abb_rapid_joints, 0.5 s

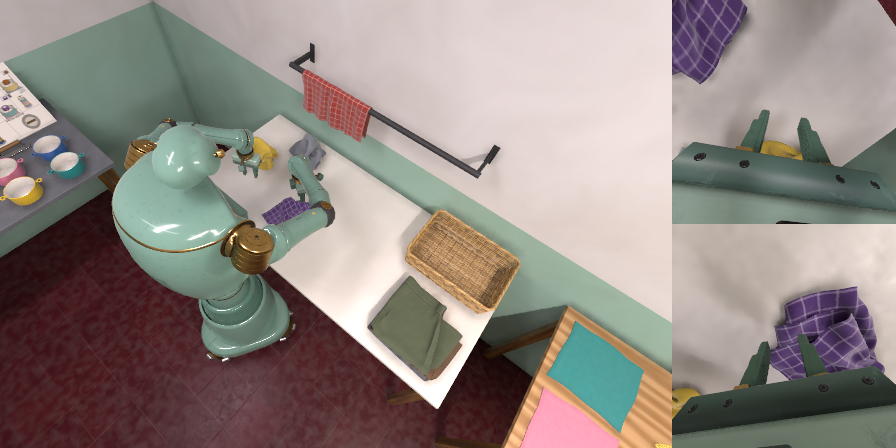R joints 69 7 -87 70 94 -97 -52, 483 -6 65, 1 0 -100, -56 -83 -1, 39. L joints 53 48 -66 117 101 -116 -54, 391 213 121, -1 1 -100, -42 91 1, 41. Torso joints 368. Base. Camera -135 -633 1288, 43 29 -86, 64 -77 6
T_ROB_R: MoveAbsJ [69.3,6.9,-87.3,70.3,94.4,-96.6,-51.9], vmax, fine, tool0;
T_ROB_R: g_MoveTo 38.7;
T_ROB_L: MoveAbsJ [53.4,47.5,-65.7,116.5,100.8,-116.3,-54.5], vmax, fine, tool0;
T_ROB_L: g_MoveTo 40.7;
Set_torso [368.1];
Set_base [0.0,0.0,0.0];

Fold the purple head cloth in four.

T_ROB_R: MoveAbsJ [67.6,6.0,-87.5,67.9,92.4,-94.6,-53.7], vmax, fine, tool0;
T_ROB_R: g_MoveTo 41.0;
T_ROB_L: MoveAbsJ [53.4,47.5,-65.7,116.5,100.8,-116.3,-54.4], vmax, fine, tool0;
